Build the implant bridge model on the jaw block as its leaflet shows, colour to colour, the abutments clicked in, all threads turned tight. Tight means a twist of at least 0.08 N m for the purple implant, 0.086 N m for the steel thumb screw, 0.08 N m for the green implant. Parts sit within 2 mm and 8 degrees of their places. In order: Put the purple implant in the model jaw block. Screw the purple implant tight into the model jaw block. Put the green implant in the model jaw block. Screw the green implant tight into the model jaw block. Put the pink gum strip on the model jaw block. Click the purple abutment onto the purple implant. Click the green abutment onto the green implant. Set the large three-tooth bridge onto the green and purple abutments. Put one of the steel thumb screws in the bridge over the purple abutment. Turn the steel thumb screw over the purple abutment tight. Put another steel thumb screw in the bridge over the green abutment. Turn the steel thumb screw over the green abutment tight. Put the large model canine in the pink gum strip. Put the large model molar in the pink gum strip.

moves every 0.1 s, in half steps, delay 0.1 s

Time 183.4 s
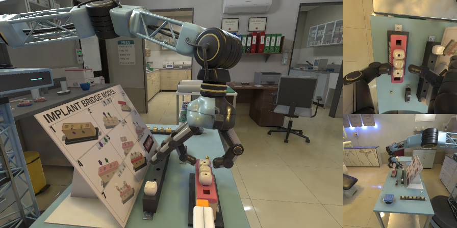C517 R520565353492599493401492508039t500468658i530624657m500530660r470624658e443464435

R492488533499444490500
R490494538497434490500
R491496539497432490500e476450549
R493498538497432490500e479454539
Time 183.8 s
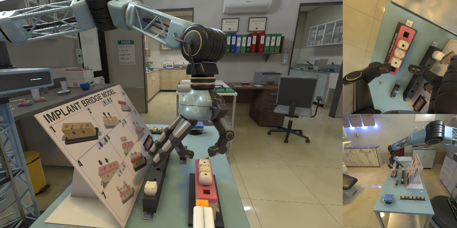C517 R519563360501600491404499472039t500468658i530624657m500530660r470624657e440456443

R492498533495432491500
R490500535493430492500
R490500535492428494500
R492502533490430498500e482460507
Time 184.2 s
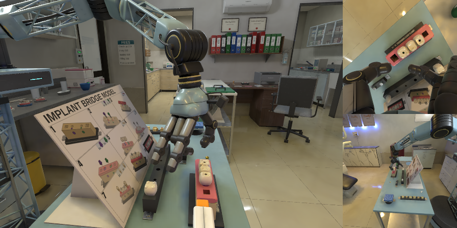C517 R518563367513599491431503428039t500468658i530624657m500530660r470624657e436445448

R492502531490430501500e485468505
R495504531490430501500e487470500
R495504531491430502500e489472496
R493504529490430503500
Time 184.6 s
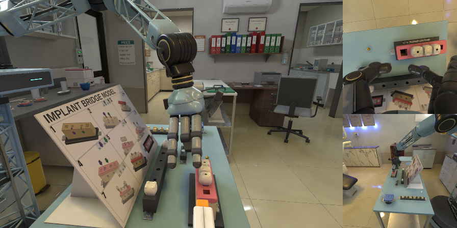C517 R517563375519598493477497403039t500468658i530624657m500530660r470624657e432436449

R493504529490430503500
R495504531490430503500
R493506529490432503500e493480492
R493508532490430503500e493484495
